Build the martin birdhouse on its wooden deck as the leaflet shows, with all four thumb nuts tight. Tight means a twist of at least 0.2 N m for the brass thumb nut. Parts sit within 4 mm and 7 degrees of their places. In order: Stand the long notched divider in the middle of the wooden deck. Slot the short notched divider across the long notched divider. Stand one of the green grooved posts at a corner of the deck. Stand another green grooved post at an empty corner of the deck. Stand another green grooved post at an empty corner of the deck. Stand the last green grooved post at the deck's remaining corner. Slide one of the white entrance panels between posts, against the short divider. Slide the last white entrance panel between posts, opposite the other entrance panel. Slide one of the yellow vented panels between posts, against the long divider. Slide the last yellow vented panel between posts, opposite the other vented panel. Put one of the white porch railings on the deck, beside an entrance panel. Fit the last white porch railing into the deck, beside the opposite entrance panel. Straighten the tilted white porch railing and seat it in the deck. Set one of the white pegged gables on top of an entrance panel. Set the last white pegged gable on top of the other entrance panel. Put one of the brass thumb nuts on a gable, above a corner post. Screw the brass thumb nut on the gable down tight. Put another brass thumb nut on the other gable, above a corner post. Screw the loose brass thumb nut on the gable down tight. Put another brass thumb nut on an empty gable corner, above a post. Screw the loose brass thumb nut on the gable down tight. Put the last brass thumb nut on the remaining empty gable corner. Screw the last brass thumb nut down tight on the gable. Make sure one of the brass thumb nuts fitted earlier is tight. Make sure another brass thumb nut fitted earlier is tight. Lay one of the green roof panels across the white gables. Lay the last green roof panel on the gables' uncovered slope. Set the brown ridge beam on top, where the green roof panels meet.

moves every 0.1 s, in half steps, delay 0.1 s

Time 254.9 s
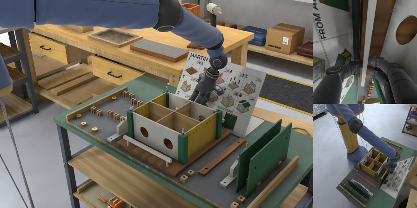C529 R537718642467594507435483426006t500486676i515514678m485514678e499581560

hold
R495498496497500503500t500514494i500488495m500488495
R492498493494500506500t500511496i500490496m500490496
R491498495494500504500t500509497i500492497m500491497
R489500494t500508497i500493497m500492497
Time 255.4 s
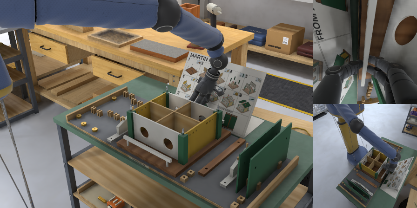C529 R537718641464593505436479426006t500485676i515514678m485515678e497583564

R489502490503500497500t500507497m500492497
R491500490506500496500t500506498i500494498
R496500494500500500500m500492497
R499500502494500504500t500506498i500495498m500493497
R496500505t500506498
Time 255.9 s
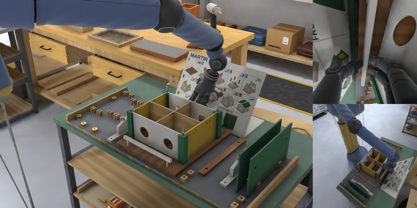C529 R536719640465593506436480426007t500485677i515514678m485515679e498583563

hold
Rt500505498
hold
Ri500496498
hold
